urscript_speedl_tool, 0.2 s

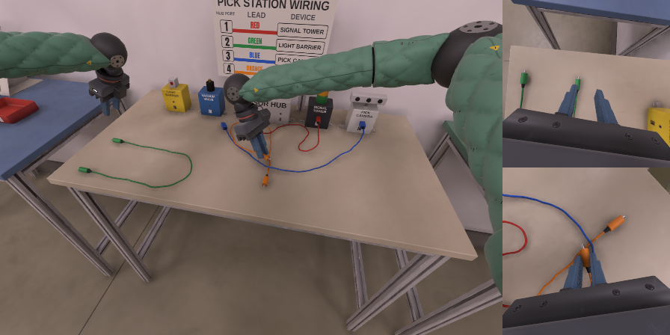R 38 482 576, 35 90 -27, -61 0 -79, 15. L -465 390 695, -41 90 16, 35 0 94, 32. Camera 1383, 0 69 73, 100 0 0

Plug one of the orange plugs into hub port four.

speedl(in_tool([0.062, -0.039, -0.129, 0.41, 0.01, -0.89]), a=5) # right
rq_move(255) # right
speedl(in_tool([-0.178, 0.088, -0.084, -0.27, 0.01, 0.57]), a=5) # left
rq_move(180) # left
